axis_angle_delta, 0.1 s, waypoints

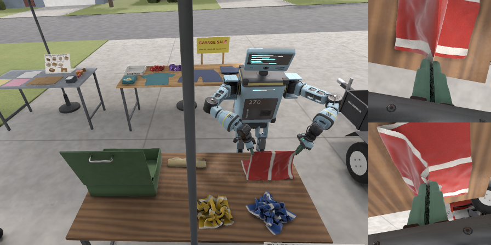R 516 -137 182, 0 38 -93, -100 -1 0, 3. L 514 173 180, 0 -37 -93, -100 1 -1, 3. Base. Camera 1730 -520 1265, -83 -6 -56, -4 100 -5

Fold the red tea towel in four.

right position: 0.5 -0.2 0.3; rotation: -0.86 0.44 -0.25 0.2; gripper: 0.1
left position: 0.5 0.0 0.3; rotation: 0.01 -1.00 0.02 0.6; gripper: 0.0
base: 0.0 0.0 0.0
